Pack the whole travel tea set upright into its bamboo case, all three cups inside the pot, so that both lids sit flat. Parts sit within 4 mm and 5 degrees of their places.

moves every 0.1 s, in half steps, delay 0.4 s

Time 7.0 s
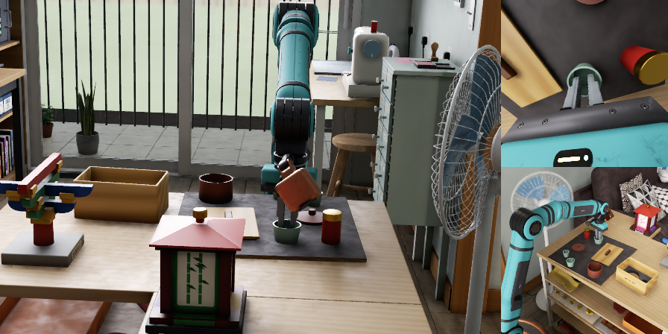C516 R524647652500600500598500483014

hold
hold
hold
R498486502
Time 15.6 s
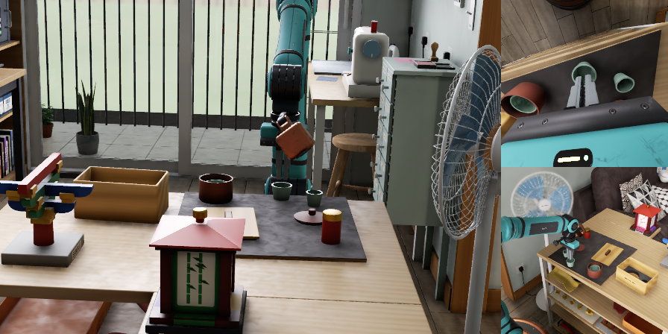C516 R525641724500600500599500490005

R500502502498498500512
hold
hold
hold
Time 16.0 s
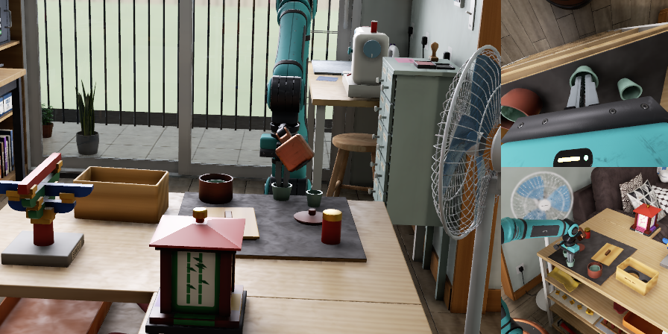C516 R525648724500600500599500489005

hold
hold
R500486502
R498470500
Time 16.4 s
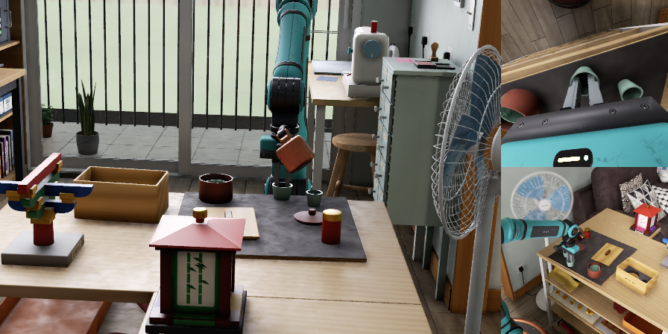C516 R525648724500600499600500490014

R494448501
R488434499
R476430498
R466434497
R449440495
R439448494500498500500
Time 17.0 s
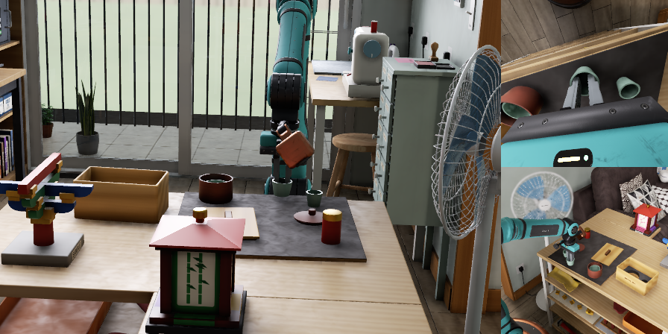C516 R525645724500600499600500490014

R423458493
R413466490
R399476489500498502500
R391486487500496502500
